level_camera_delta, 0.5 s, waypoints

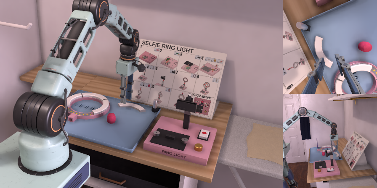R -31 685 1313, 0 100 0, -46 0 -89, 37. Base. Camera 754, 2 45 89, 100 -5 0

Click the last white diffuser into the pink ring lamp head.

R569510493500552500500 B500500500
